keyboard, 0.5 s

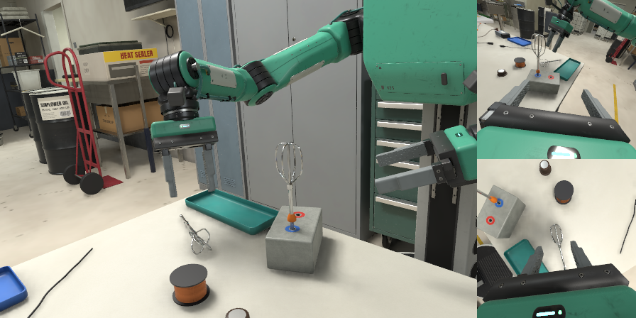R -102 226 600, 8 93 -36, -95 -4 -31, 57. L 208 196 524, -89 31 34, 36 0 93, 108. Camera 329, -3 29 96, 100 9 0

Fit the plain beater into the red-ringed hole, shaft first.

R> f4 s6 i1 j1
